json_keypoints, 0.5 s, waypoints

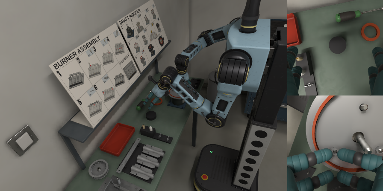R 374 -75 86, 4 -7 -100, 87 49 0, 5, tips 19 -11 109, 19 11 109, -19 10 109, -19 -10 109. L 447 186 185, 48 -12 -87, -25 -97 0, 112, tips 19 66 131, 19 -66 131, -19 -66 131, -19 66 132. Base. Camera 49 920 876, 42 -66 -62, -89 -44 -13
{"right": {"points": [369.6, -66.5, 205.6, 363.4, -81.5, 86.0, 385.6, -68.9, 86.0], "thumb": [18.6, -11.0, 108.9], "index": [18.6, 10.7, 109.0], "middle": [-18.6, 10.0, 108.7], "ring": [-18.6, -10.0, 108.8]}, "left": {"points": [389.1, 200.5, 288.8, 430.9, 121.8, 184.9, 463.3, 249.4, 184.7], "thumb": [18.5, 66.4, 131.4], "index": [18.6, -66.0, 131.2], "middle": [-18.6, -65.8, 131.1], "ring": [-18.6, 65.9, 131.5]}, "base": [0.0, 0.0, 0.000]}

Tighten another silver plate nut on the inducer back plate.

{"right": {"points": [361.2, -67.8, 205.6, 348.7, -73.8, 86.0, 367.7, -79.9, 86.0], "thumb": [18.6, -6.1, 106.4], "index": [18.6, 3.7, 105.5], "middle": [-18.6, 3.9, 106.0], "ring": [-18.6, -3.9, 106.1]}, "left": {"points": [389.1, 200.5, 288.7, 431.0, 121.9, 184.8, 463.3, 249.5, 184.7], "thumb": [18.5, 66.0, 131.2], "index": [18.6, -66.4, 131.0], "middle": [-18.6, -65.8, 131.2], "ring": [-18.6, 65.6, 131.4]}}
